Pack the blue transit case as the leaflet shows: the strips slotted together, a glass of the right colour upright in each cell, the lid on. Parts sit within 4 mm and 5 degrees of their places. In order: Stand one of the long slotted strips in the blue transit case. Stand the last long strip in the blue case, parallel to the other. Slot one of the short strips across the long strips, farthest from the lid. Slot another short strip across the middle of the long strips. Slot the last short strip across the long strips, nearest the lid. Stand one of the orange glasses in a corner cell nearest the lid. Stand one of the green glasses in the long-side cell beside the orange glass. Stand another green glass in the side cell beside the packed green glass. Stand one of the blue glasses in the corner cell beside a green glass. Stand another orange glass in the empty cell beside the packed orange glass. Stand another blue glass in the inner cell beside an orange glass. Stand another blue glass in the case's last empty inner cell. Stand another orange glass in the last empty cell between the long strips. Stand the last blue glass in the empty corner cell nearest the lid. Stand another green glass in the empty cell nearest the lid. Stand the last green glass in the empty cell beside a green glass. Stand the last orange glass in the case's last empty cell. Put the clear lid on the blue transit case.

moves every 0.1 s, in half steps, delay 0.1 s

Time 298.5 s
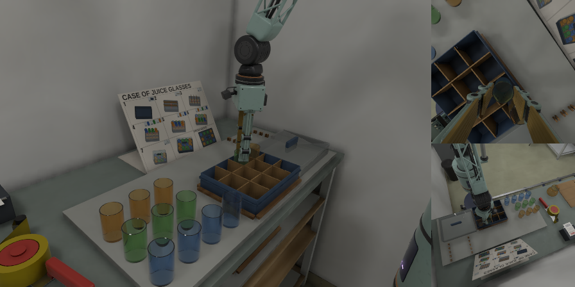C524 R529600474500600500490500600052e578414437

hold
hold
hold
R500494500
R500484500
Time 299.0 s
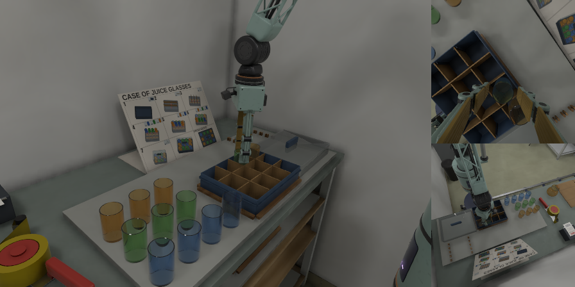C524 R529600474500600500490500600077e578414437

R498468496
R496450491
R483448470
R464464439
R447484416
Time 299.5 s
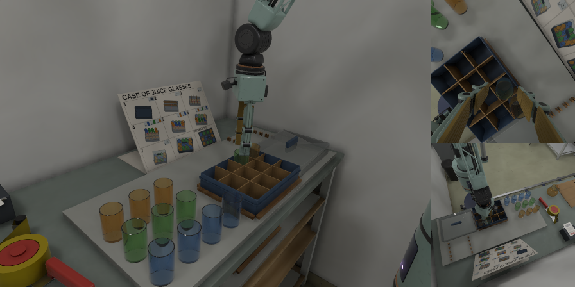C524 R528590472499600500491500600077e582409432

R443494407
R443498405
R442502403
R443502405
R444500404
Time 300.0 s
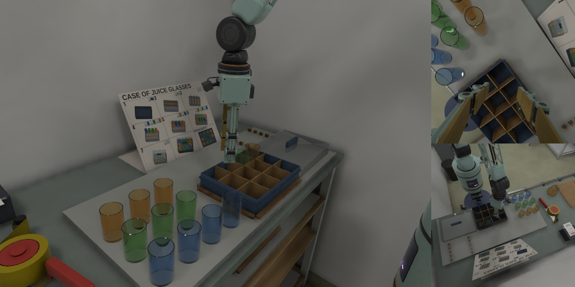C524 R513588449501600502491498600077e575408417

R444500404
R442502403
R440502404
R443504405
R447504411
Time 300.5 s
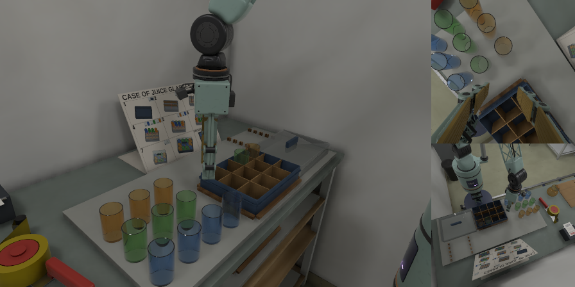C524 R499588424501600502491498600077e567410403

R455506424
R465508443
R477514462
R489514479
R494512492
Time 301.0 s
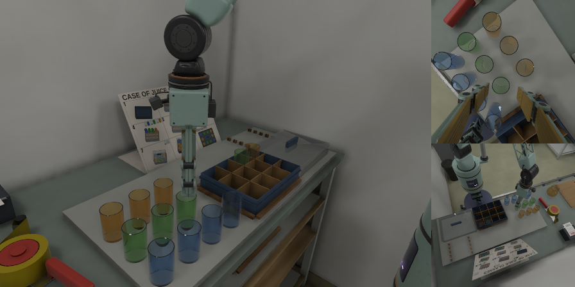C524 R488590406501600502490499600077e560413393

hold
hold
R500500500
hold
hold
